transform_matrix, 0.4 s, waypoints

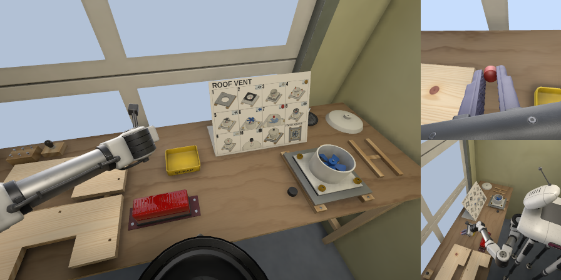R 701 202 163, 72 31 -62, 40 -92 0, 16. Base. Camera 249 -6 606, 68 -6 -73, -9 -100 0
matrix: 0.563 0.399 0.724 0.701 0.248 -0.917 0.312 0.202 0.788 0.004 -0.616 0.163; gripper: 0.016
base: 0.000 0.000 0.000

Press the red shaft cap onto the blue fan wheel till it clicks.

matrix: 0.563 0.399 0.723 0.701 0.248 -0.917 0.312 0.202 0.788 0.004 -0.616 0.162; gripper: 0.000
base: -0.009 -0.028 0.000
